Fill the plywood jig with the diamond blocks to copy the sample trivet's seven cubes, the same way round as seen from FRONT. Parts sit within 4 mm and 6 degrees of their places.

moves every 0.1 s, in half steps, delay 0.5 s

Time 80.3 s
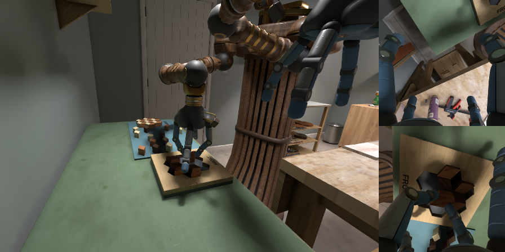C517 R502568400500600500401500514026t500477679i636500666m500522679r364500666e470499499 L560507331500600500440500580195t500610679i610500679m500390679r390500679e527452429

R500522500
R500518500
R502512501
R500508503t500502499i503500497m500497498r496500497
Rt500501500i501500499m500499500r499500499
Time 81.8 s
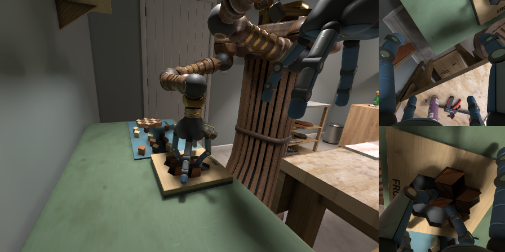C517 R502578400499600500401499514031t500475679i636500666m500525679r363500665e471505500 L560507331500600500440500580195t500610679i610500679m500390679r390500679e527452429

Ri503500498r495500496
Rr497500497
hold
R500494503t500499500i501500499m500502500
R500476503t500498500r499500499e498482496
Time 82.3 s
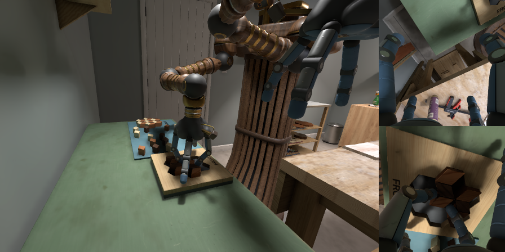C517 R502578400499600500401499514034t500473679i643500660m500527679r359500662e471505500 L560507331500600500440500580195t500610679i610500679m500390679r390500679e527452429

R499456504
R495456514
R488468529i502500498
R476484552
R466494572e459506562
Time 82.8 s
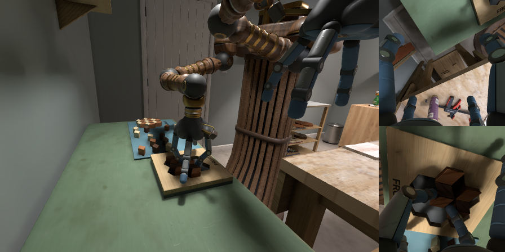C517 R502578400499600500401499514035t500473679i645500659m500527679r355500658e471505500 L560507331500600500440500580195t500610679i610500679m500390679r390500679e527452429

R461498583e456506572
R458498586501500498500e459508574
R458500586e463512580
R459500584e468510576
R459498584e470506580
